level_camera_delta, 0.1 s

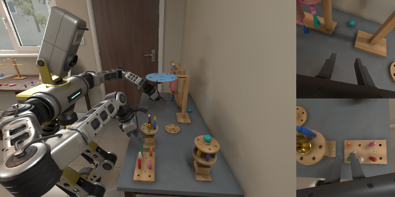R -34 405 470, 42 91 6, 15 0 -99, 21. L 112 435 868, 72 69 3, 4 0 -100, 42. Base. Camera 513, 0 42 91, 100 1 0

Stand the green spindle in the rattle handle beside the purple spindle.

R496518494500504500500 L500500500500500500500 B500500500
